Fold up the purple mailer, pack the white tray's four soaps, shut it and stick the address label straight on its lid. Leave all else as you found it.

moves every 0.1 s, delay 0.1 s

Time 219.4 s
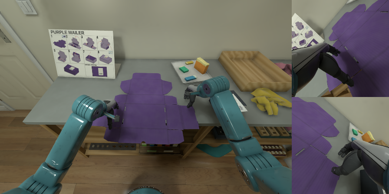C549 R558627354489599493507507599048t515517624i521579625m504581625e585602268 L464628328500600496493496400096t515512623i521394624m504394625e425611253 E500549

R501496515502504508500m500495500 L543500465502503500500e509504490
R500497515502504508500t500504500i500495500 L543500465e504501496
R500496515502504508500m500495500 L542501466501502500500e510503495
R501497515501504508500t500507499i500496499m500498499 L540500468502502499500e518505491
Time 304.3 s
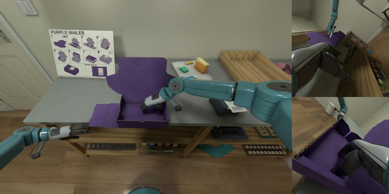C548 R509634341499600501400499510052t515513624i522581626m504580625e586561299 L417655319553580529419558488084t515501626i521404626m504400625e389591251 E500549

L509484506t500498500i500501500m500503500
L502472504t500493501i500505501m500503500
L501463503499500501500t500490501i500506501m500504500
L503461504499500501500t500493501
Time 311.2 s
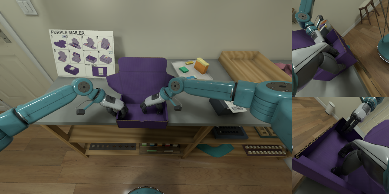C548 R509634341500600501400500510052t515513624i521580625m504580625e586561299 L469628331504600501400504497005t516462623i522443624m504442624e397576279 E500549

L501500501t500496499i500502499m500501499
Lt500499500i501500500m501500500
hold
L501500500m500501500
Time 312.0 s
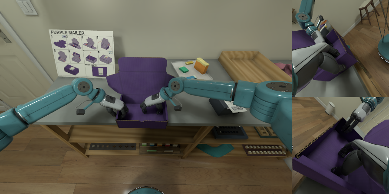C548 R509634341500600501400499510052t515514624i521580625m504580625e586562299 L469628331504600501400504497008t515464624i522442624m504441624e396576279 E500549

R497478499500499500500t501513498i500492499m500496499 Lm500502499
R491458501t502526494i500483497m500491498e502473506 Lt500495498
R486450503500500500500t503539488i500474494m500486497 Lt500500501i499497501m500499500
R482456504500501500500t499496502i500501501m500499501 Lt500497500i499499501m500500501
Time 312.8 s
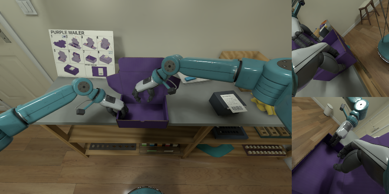C549 R499611342500600501401500510026t515528624i521568625m504572625e582548303 L469628330504600501400504497007t515462623i520441624m504440625e396576279 E500549

R478499504t500499500i501500500m500498500 Lt500499500
R479500504t501511498i500493499m500497499e479498504 Lt500500501i500499500
R479500504500501500500t500503500i500498500m500498500 Lm500501500
R478499504t500503500i500496500m500495500 Lt501500500
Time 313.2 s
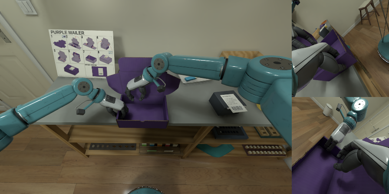C549 R490610344500600501401500511020t516532624i521564625m504569625e573548305 L469628330504600501400504497008t515463624i521441625m504441625e396576279 E500549

R478500504i500498501 Li500499501
R479500504t500503500i500496500m500495500 Lt500501500
R479500504i500496500m500495500
R478499503t500504500i500494500m500495500 Lm500501500
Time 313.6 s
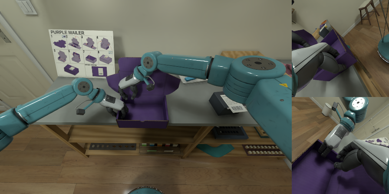C549 R481610345500600500401500511014t515533624i521561626m504563625e564548306 L469628330504600501400504497010t515464624i521439625m504440625e396576279 E500549

R478499503t500504500i500496500m500495500
R479503504i500494500m500495500
R482509504t500504500i500494500m500495500
R487510502t500504500i500494500m500495500
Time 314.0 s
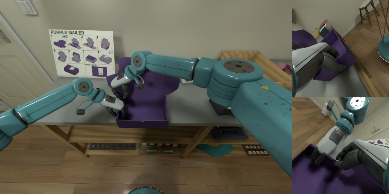C549 R472610347500600500401500511004t516537624i521555626m504557625e553550305 L469628330504600501400504497010t515465624i521439626m504440626e396576279 E500549

R494506501m500495500
Rt499504500m500495500 Li500499500
R500500500500501500500t500508498i499493498m500497499
Rt502521491i499485493m501493496
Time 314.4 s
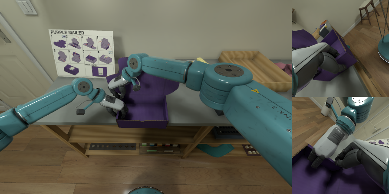C549 R469612347500600500401500511000t515540625i521551626m504551626e549552304 L469628330504600501400504497010t515465624i521439625m504440626e396576279 E500549

Rt503523490i498484493m501493496
Rt502518492i497488494m500495497
R501503501t501506498i495498499m500498500
R501509502t500497501i497504501m500501501
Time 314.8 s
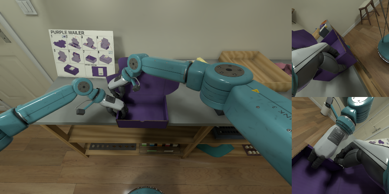C549 R469612347500600500401500512000t513547622i522546624m504550624e549552304 L469628330504600501400504497010t515465624i521439626m504440626e396576279 E500549

R500514502t502497501i501501501 Lt500497499i500502499
R500515501i501501500m500499499 Lt500493498i500505499m501503499
R500513500t501498500i501500500m499500500 Lt501490497i500506498m501504498
Rt501498499 Lt501492497
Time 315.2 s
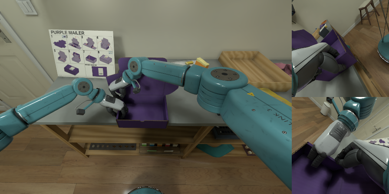C548 R469616348499600501401499512000t513545623i522549625m504550624e548555304 L469628331504600501400504497007t515463624i521441625m504441626e396576279 E500549

Rt503509496i499491497m500498501 Lt501492497i500504498m500505498
Rt505523489i497482492m500494498 L500500501i500504499
Rt507534481i496477487m501491496
hold
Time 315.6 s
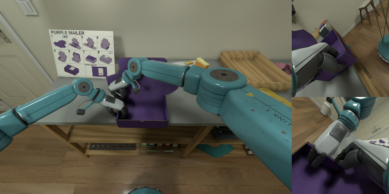C548 R469616348499600501401499512000t512544622i521544623m503549623e547555304 L469628331504600501400504497006t515462623i521442624m504441625e396576279 E500549

Ri498480488
Rt509534481i497481488
hold
Lt502490497i500504498
Ri497481488 Lt503482493i500509496m500507497
L500500502500501501500t503479492i499511496m500508497
L501500502500502501500t501492498i500505499m500503499
L501499503500502501500t500501500i500499500m500499500
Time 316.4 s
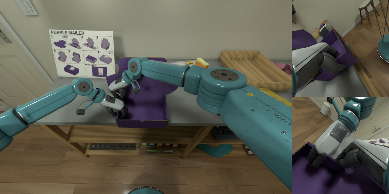C548 R469616348499600501401499512000t512546622i521542622m502549623e547555304 L469628331503600501400503497005t515462623i521443624m504442625e397576280 E500549

L500500503499502502500t500502500i500498500m500498500
L500500503499502502500t499499500i500501500m500501500
L500500503500502502500t499499500i500501500m501500500
L500499503t499501500i500499500m500499500
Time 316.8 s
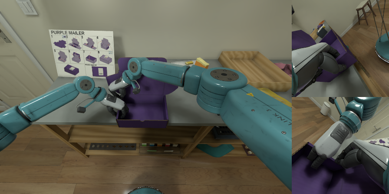C548 R469616348499600501401499512000t512546622i521542622m502549623e547555304 L469627331501600500400501501009t515464624i521441625m504441625e398576281 E500549

L500485503500501501500t499502499i500497500m500497500
L500467502t500501500m500502500e495483506
L499465501t501493498i500503499m500503499
L498475501t502481494i499511496m500507497
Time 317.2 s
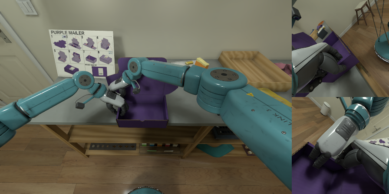C548 R469616348499600501401499512000t512546622i521542622m502549623e547555304 L469621332500600501400500502012t515466624i521439625m504439625e398572283 E500549

L498488501t504470487i499519493m500509495
Lt499505502i500498502m500499501
Lt500503502i500499501m500499502
Lt500510504i500496502m500496503
